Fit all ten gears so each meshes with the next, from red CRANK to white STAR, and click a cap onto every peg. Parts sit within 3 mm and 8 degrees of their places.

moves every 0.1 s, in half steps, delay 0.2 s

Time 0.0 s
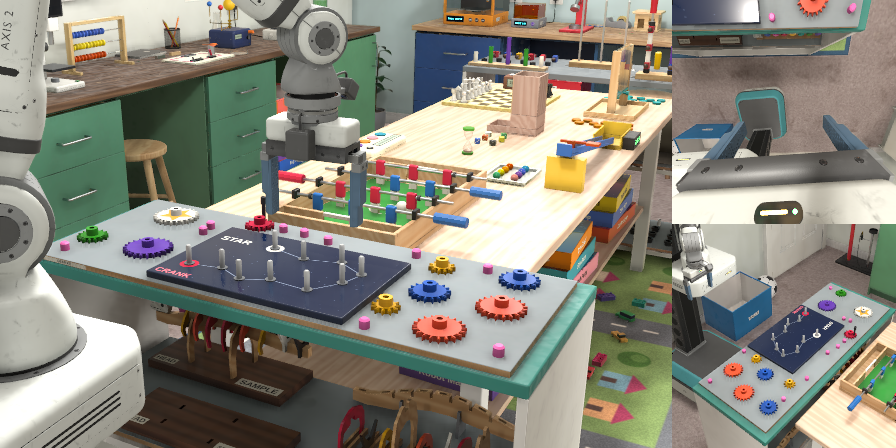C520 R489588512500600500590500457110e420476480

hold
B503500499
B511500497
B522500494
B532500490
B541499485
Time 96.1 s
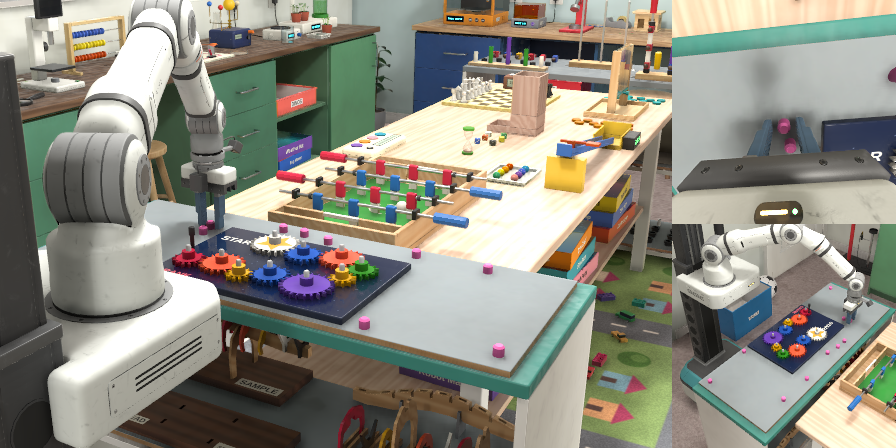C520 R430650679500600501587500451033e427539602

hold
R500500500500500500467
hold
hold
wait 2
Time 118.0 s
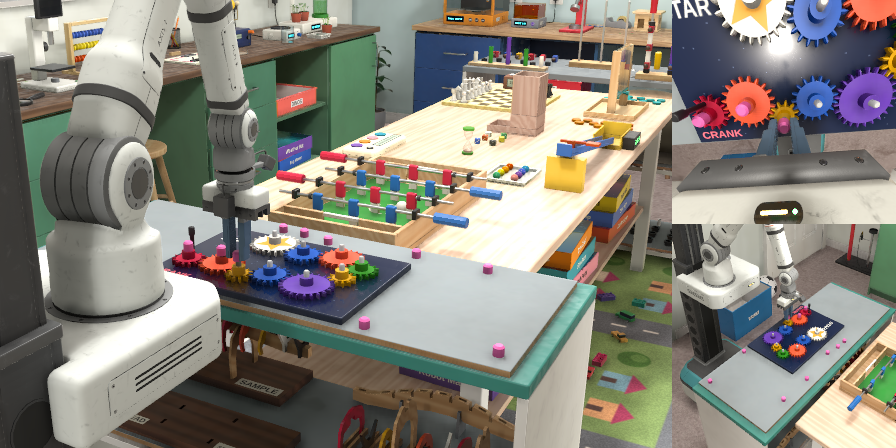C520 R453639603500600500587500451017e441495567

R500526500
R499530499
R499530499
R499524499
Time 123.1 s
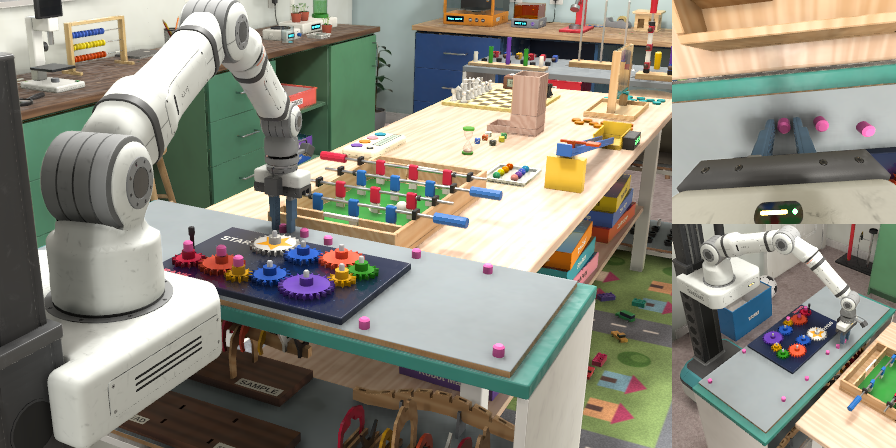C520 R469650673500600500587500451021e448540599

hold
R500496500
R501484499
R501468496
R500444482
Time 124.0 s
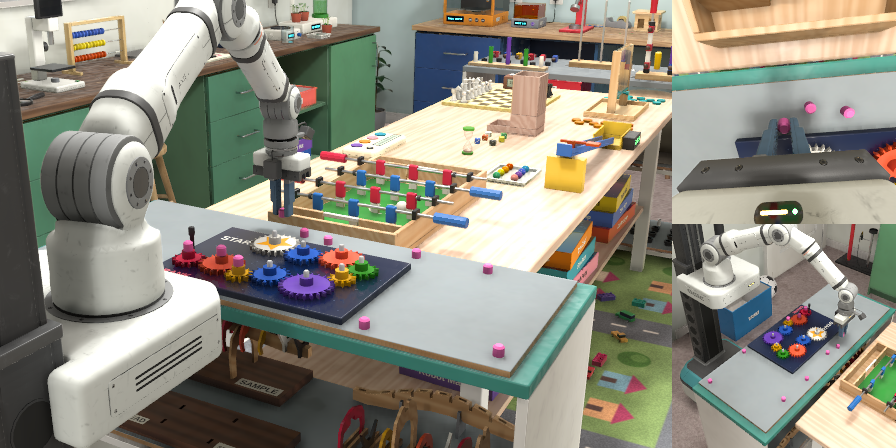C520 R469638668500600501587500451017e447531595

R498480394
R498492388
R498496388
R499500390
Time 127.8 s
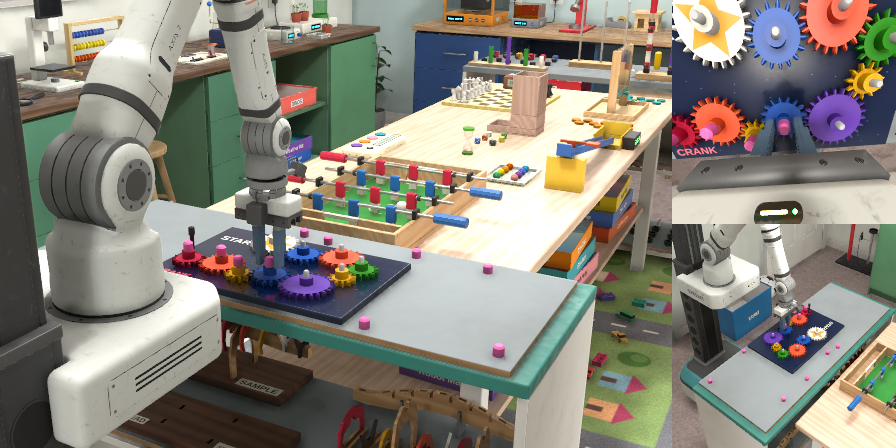C520 R467641602500600501587500451027e450498567

R501470499
R504448496
R511438491
R520452480
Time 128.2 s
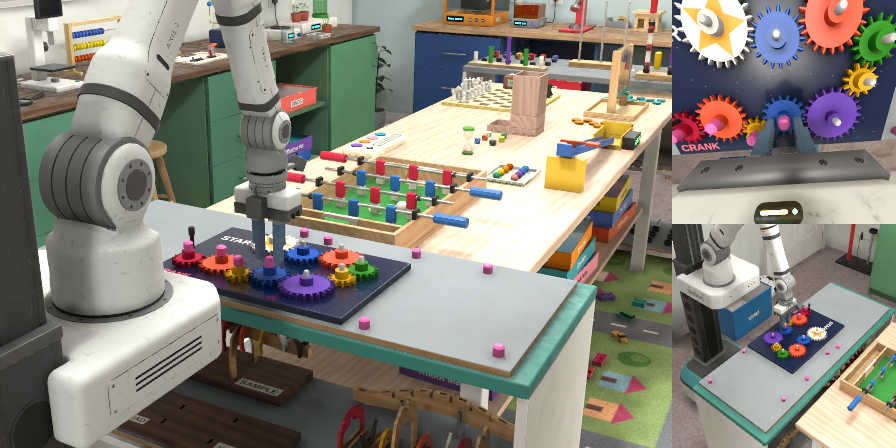C520 R467637602500600501587500451027e449497565

R534476468
R552494450
R569498435
R578500425
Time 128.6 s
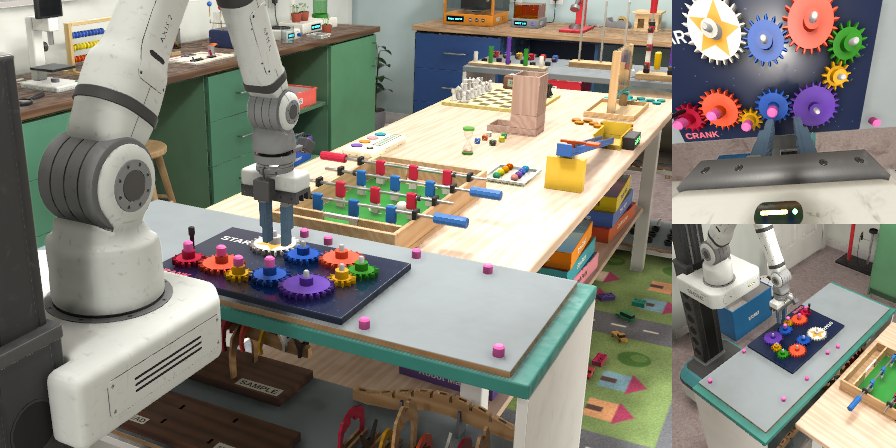C520 R474629595500600501587500451027e450490555

R581500425
R582500423
R582502423
R581512425
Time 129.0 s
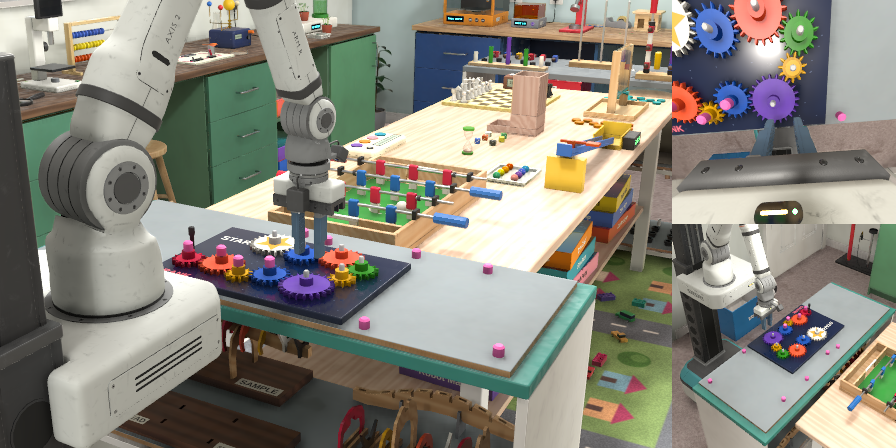C520 R487629582500600501587501451027e456490549

R578526428
R566548438
R548564452
R527562473
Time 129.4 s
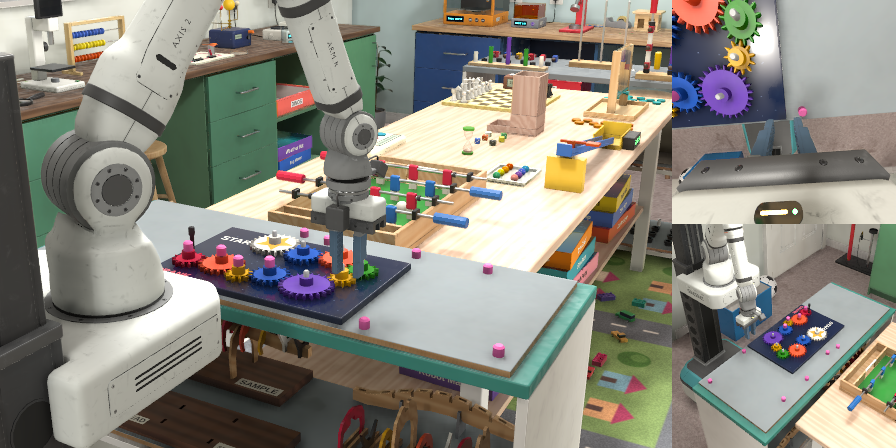C520 R503632567500600501587501451027e466491542

R512546489
R503524497
R500512500
hold
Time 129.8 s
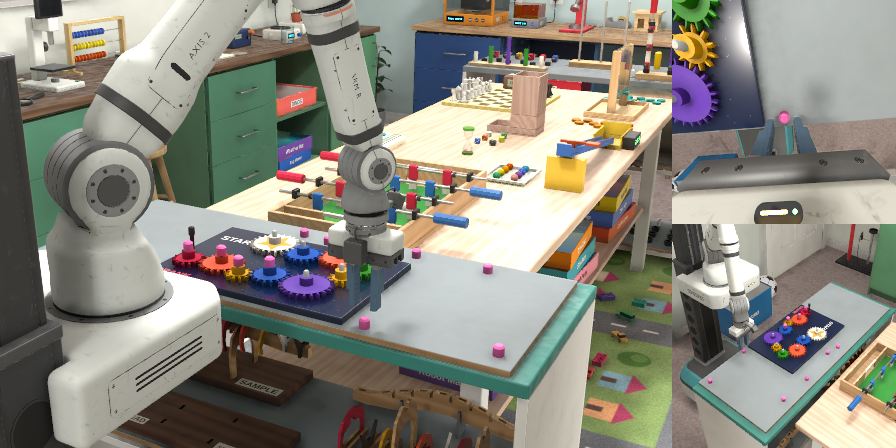C520 R508643562500600501587500451027e478499542

hold
R500500500
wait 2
R499512499
R499524499
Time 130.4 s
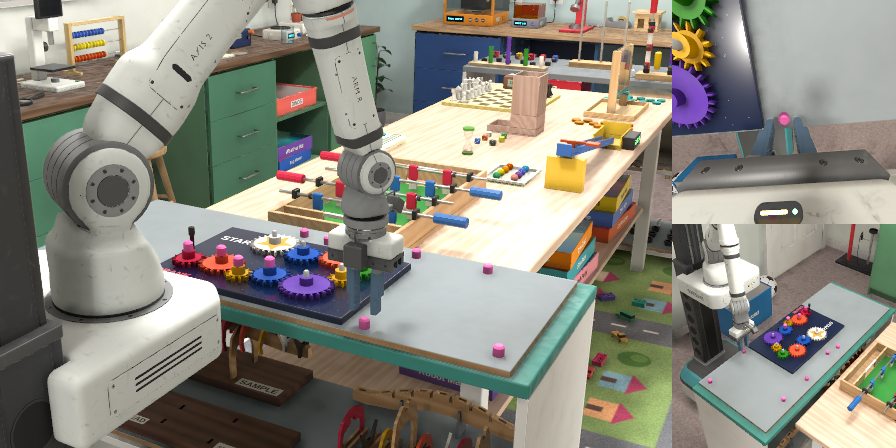C520 R508644562500600500587500451027e479500543

R500532500
R500530500
R500520500
hold
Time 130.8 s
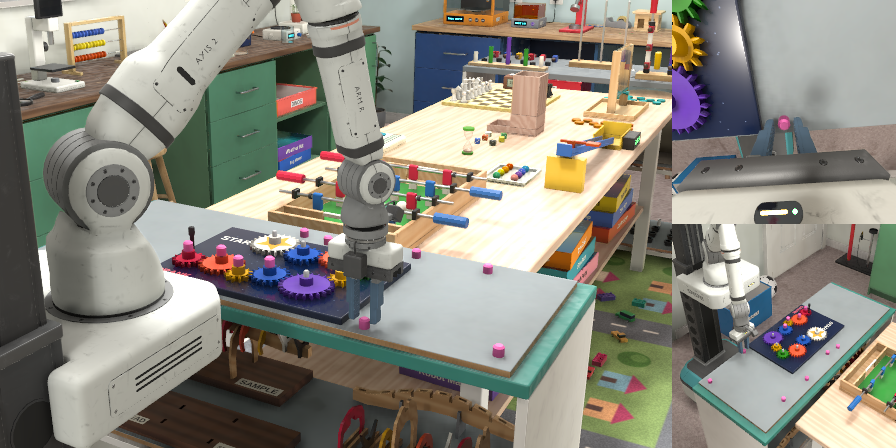C520 R508649562500600500587500451027e481503545

hold
hold
R500498500500500500473
hold
hold
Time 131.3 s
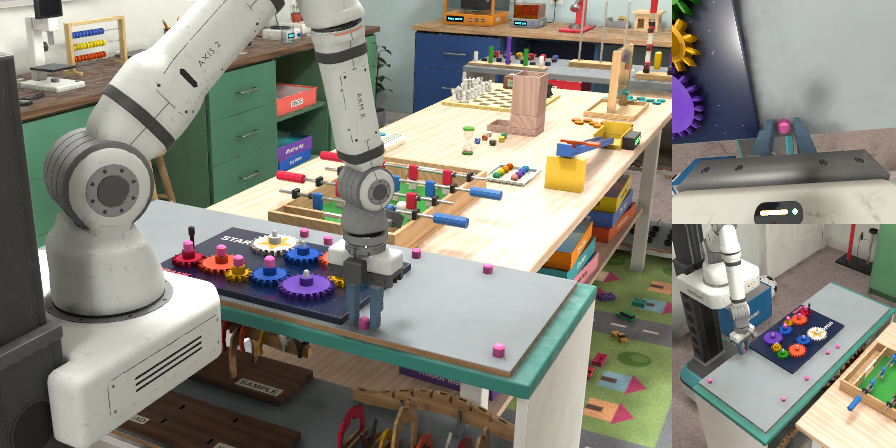C520 R508651562500600500587500451027e483505546

hold
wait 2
R500492500
R499478501
R492456509
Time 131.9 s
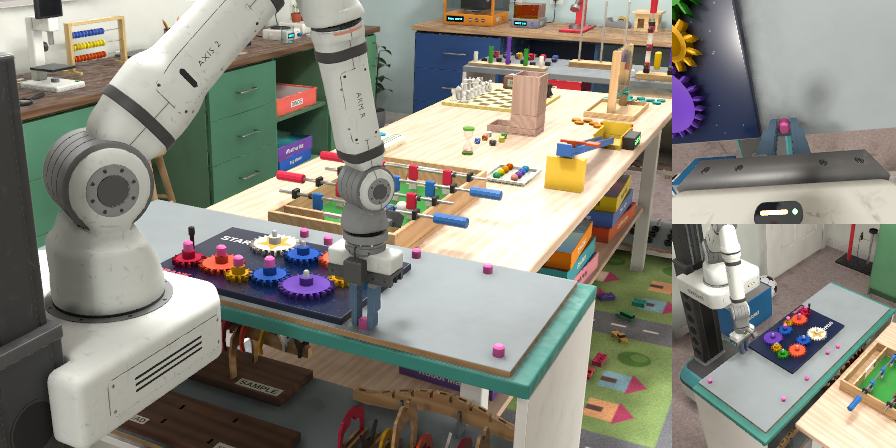C520 R508651562500600500587500451017e482504545

R483434519
R467426537
R451434555
R439454571
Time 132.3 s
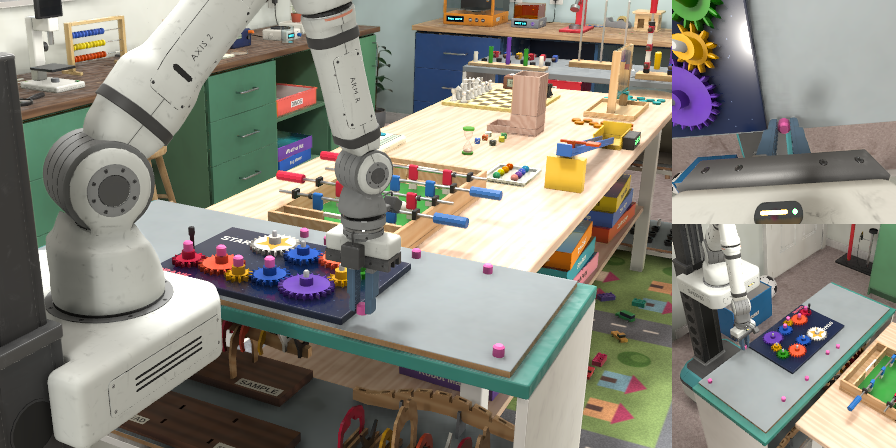C520 R506641564501600500587500451017e473496543

R432474579
R431492580
R434504577
R446512564
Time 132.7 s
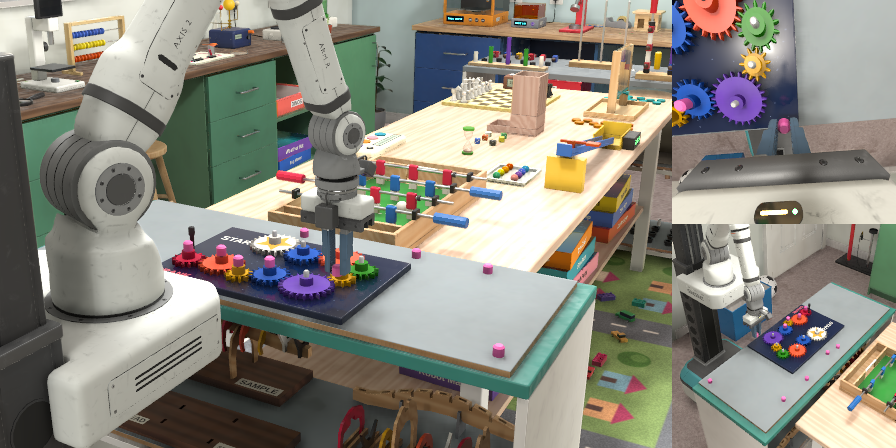C520 R494632579501600500587499450017e461492549

R464518540
R483518519
R495512506
R499506501
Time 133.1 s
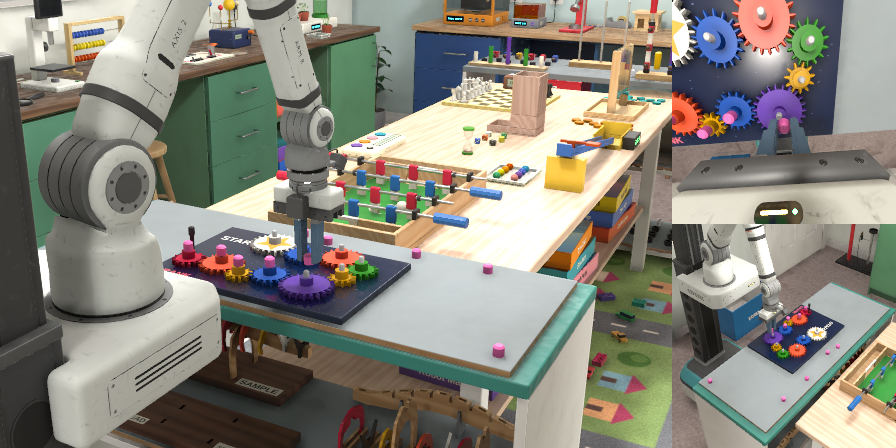C520 R485634590501600500587499451017e458494555

hold
hold
hold
R500504500
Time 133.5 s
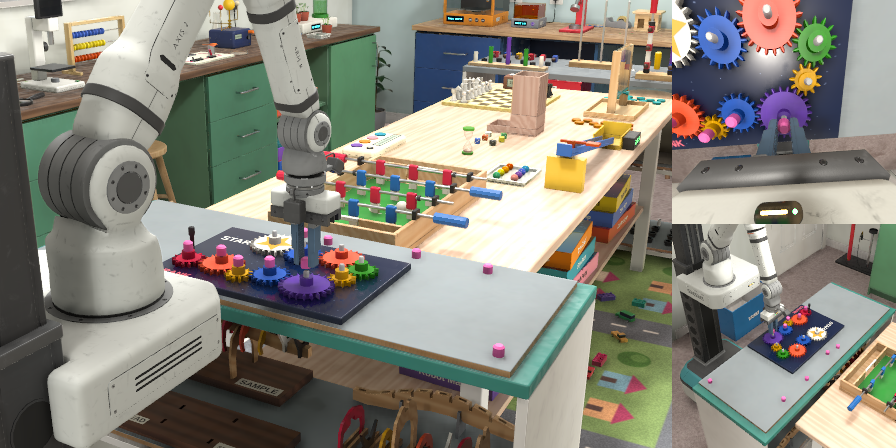C520 R484636590500600500587500451017e459495557

R501510501
R501516501
R500522500
R499526499
R500530500
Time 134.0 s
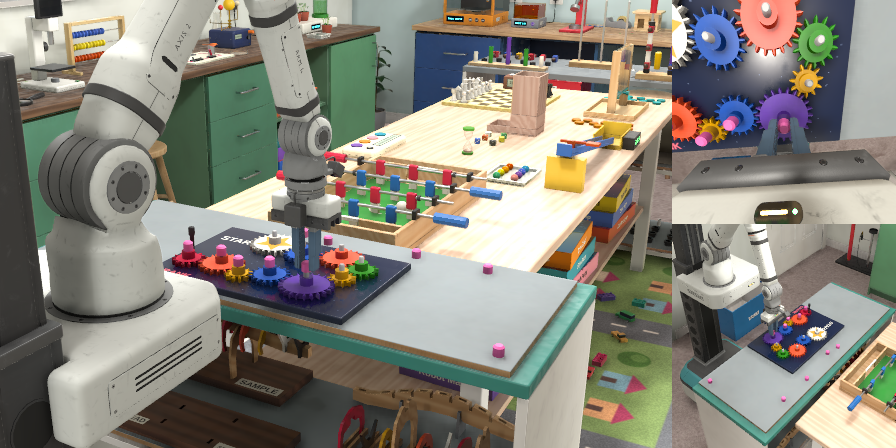C520 R484638591500600500587500451017e459496558

R500526500
R500532500
hold
R500524500
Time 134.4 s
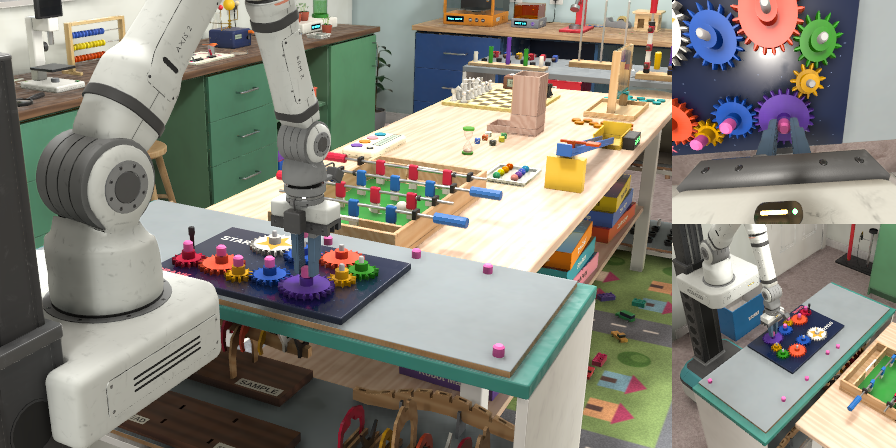C520 R484641591501600501587500451018e461498560

R500510500
R500498500
R500496500
hold
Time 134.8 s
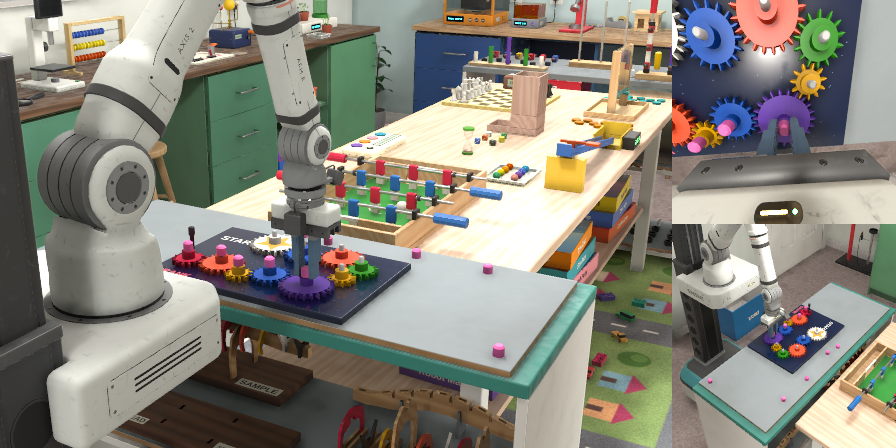C520 R484642591500600501587500451017e461498560

R500494500
hold
hold
R499500499
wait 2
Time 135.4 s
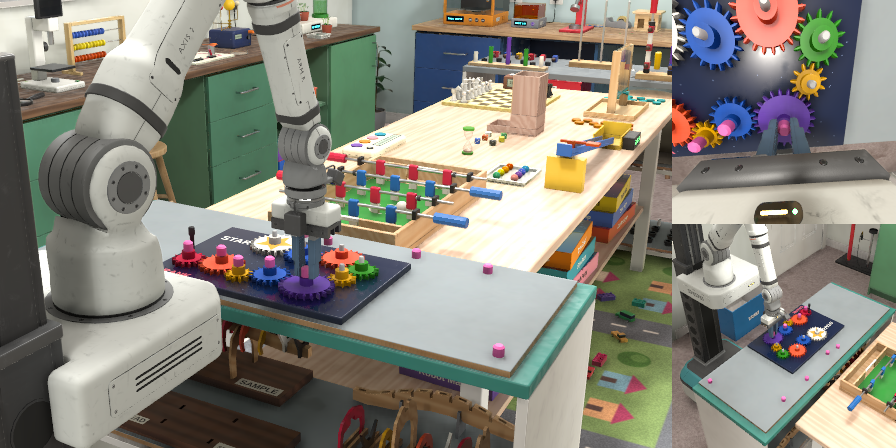C520 R484642591500600501587500451017e461498560

hold
R499500499500500500510
hold
hold
hold
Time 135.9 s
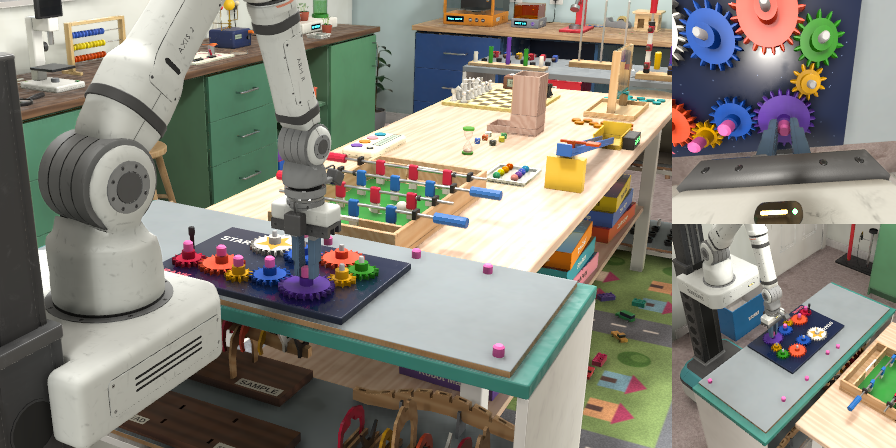C520 R484642591501600501587500451019e461498560

R501492501
R503476500
R504458498
R505440494
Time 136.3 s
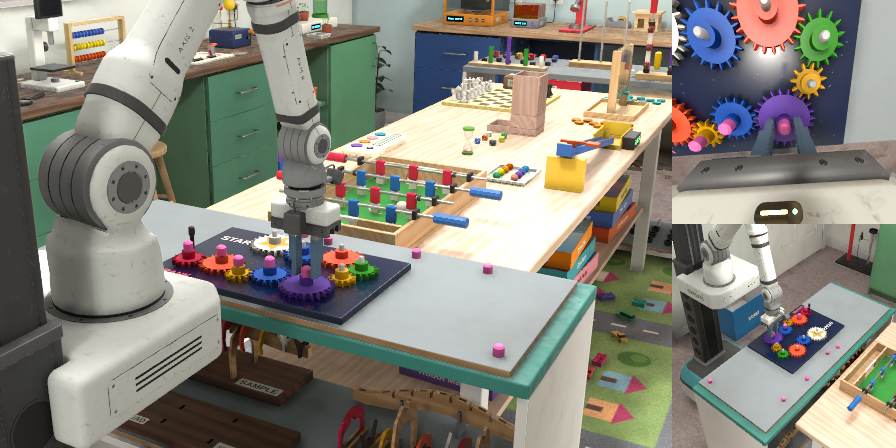C520 R484641591501600501587500451027e461498560

R515440489
R529460480
R548484468
R570498455
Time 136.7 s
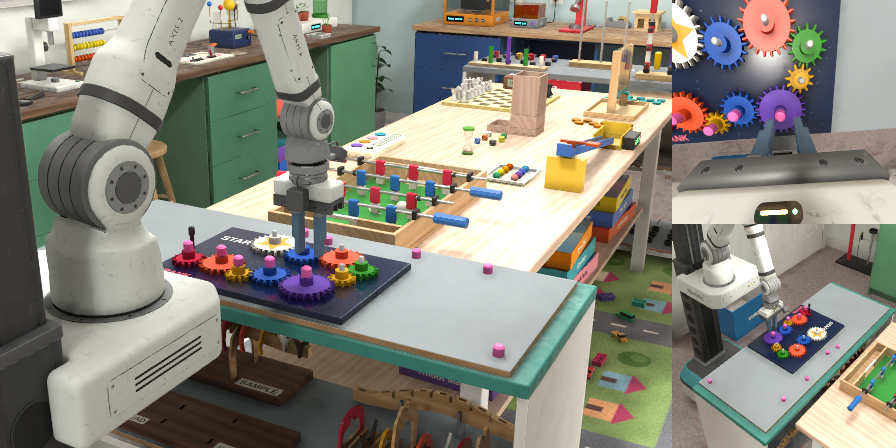C520 R486630589501600501587500451027e457492553

R585500444
R591500437
R593500435
R593500435
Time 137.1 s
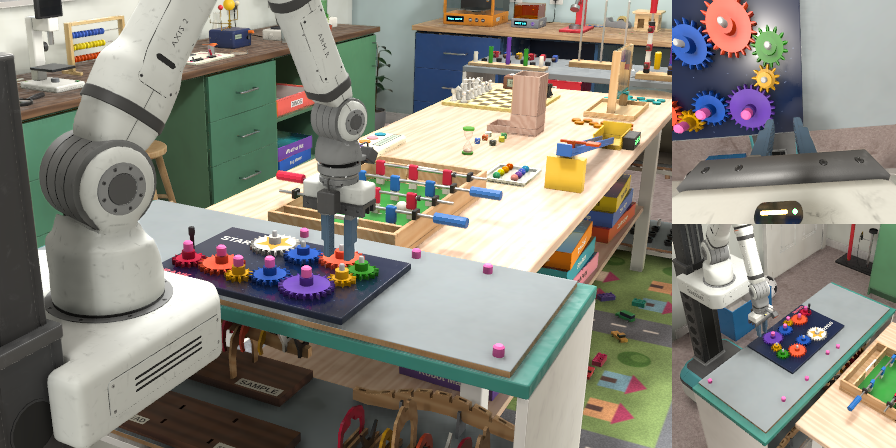C520 R500629579500600501587500451027e463491547

R594500437
R594500437
R594500437
R591500437
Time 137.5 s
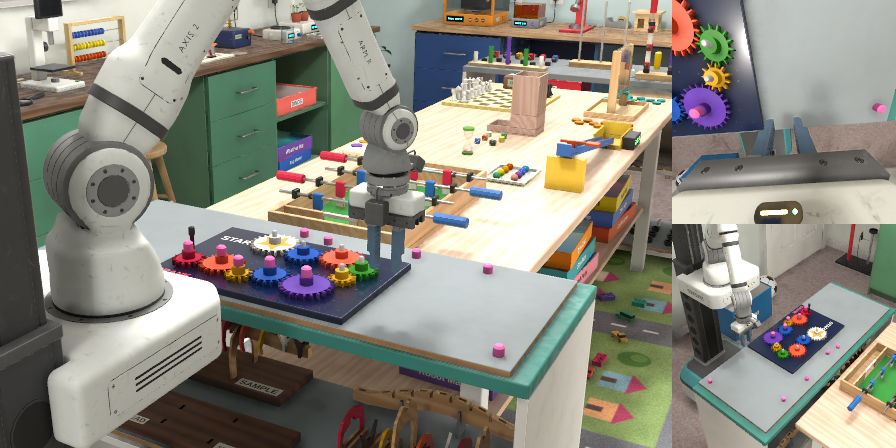C520 R521629564500600501587500451027e474495538

R594500437
R594500437
R594504437
R590512438
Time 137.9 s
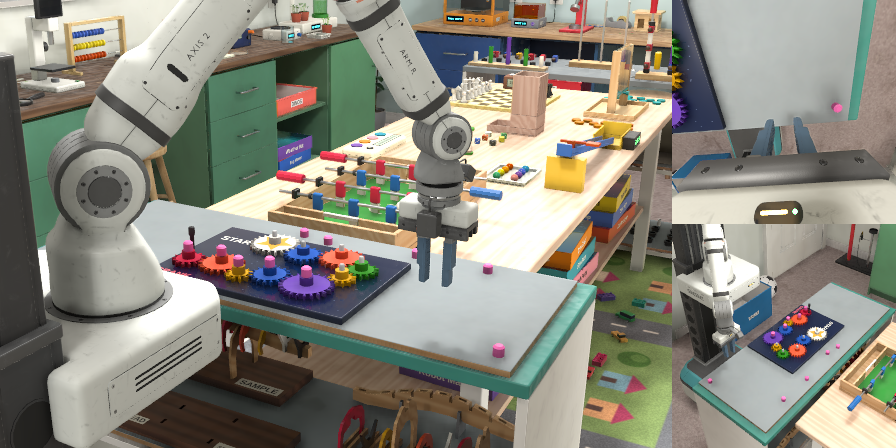C520 R537629553500600501587500451027e481498532

R579528445
R561554458
R540568474
R519562488
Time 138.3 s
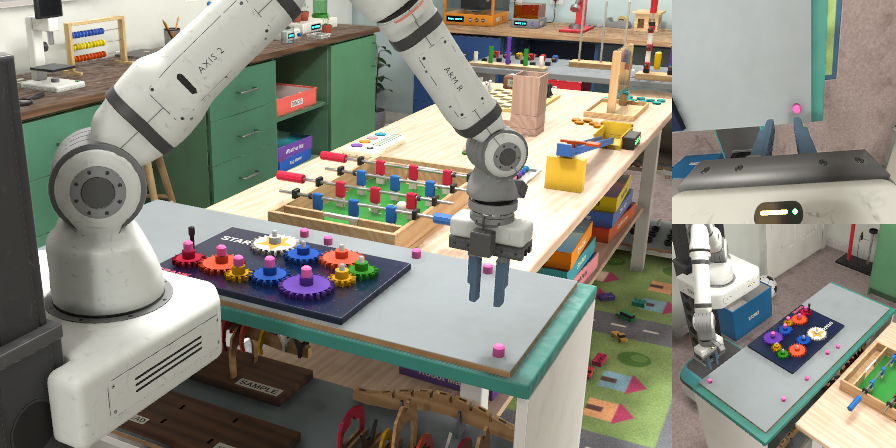C520 R555634540500600501587500451027e494508525

R507540495
R499520499
hold
R500502500
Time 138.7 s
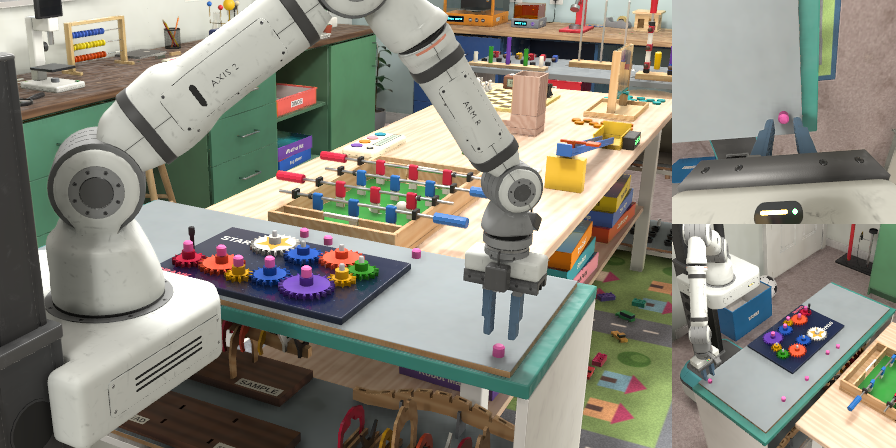C520 R558643538500600501587500451027e499514525

R500502500
hold
hold
hold
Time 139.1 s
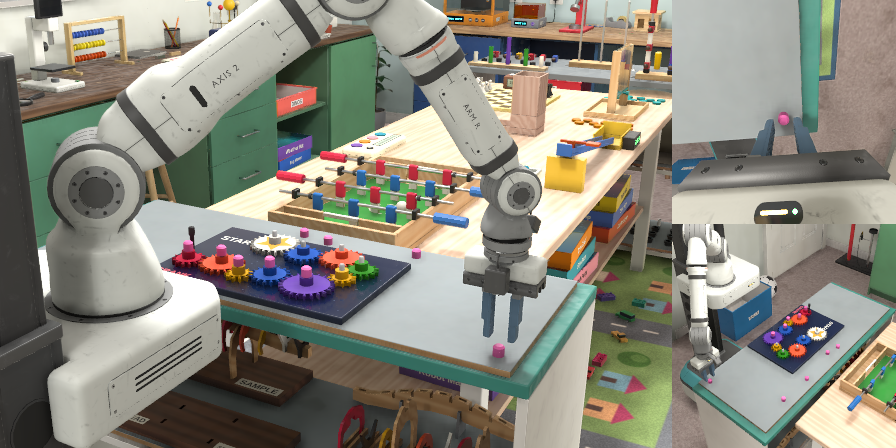C520 R558644538500600501587500451027e500514525

R500512500
R500524500
R499532501
R499528501
R499518501
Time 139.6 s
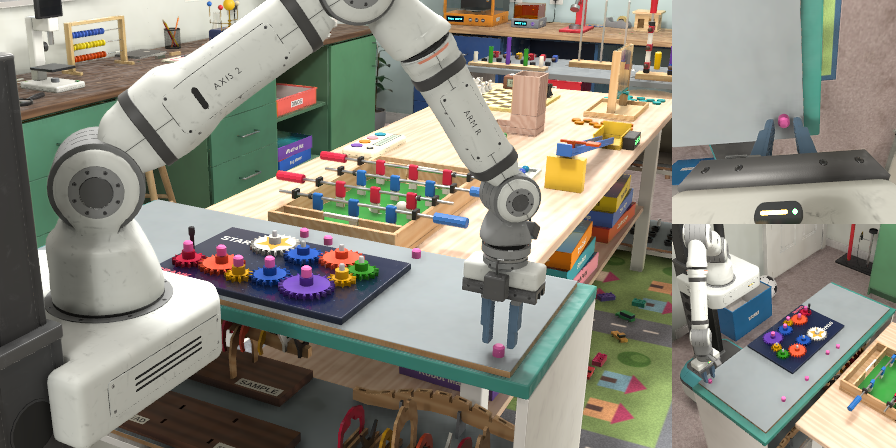C520 R558648538500600501587500451027e502517525

hold
hold
hold
R500500497500500500473
hold
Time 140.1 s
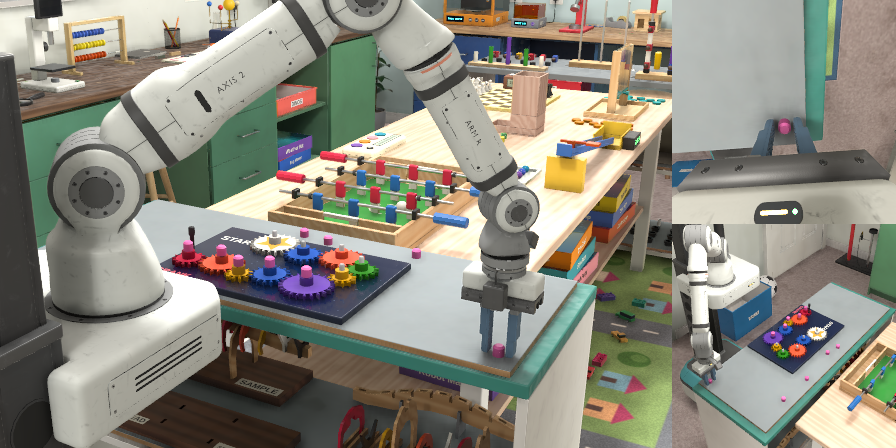C520 R558650538501600501587500451027e503518526

hold
hold
hold
hold
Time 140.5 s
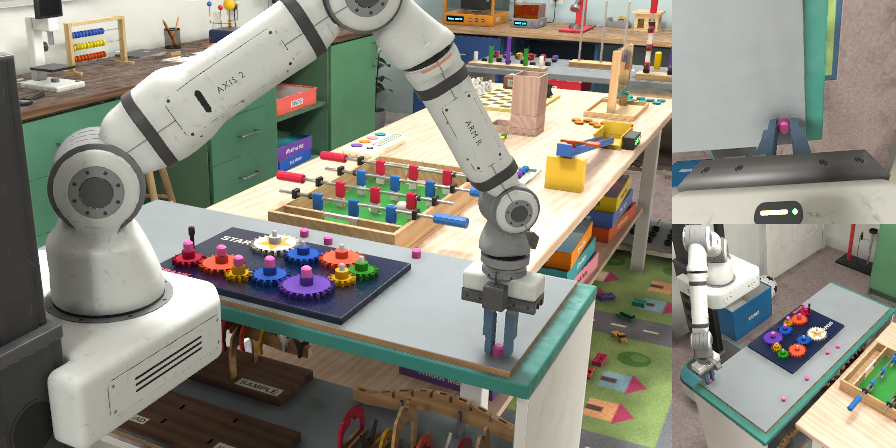C520 R558650538501600501587500451017e503518525

R499492501
R499478501
R492454509
R481430521
R463424539
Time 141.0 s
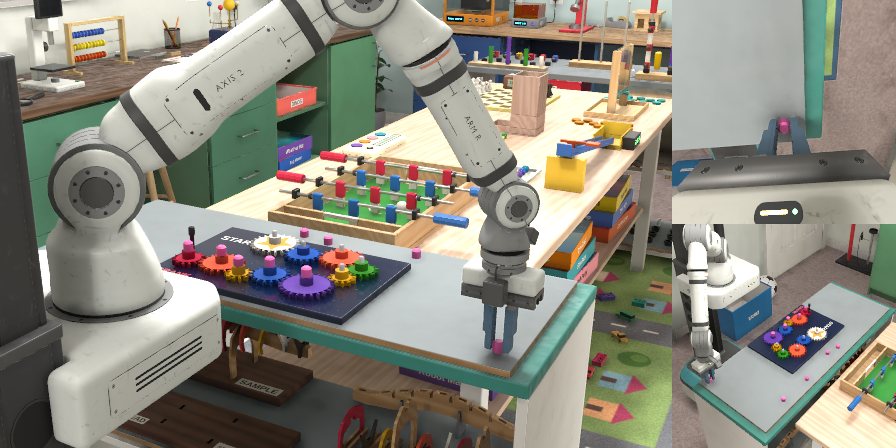C520 R557646539501600501587500451017e501515525

R445434556
R430456566
R423476574
R421490577
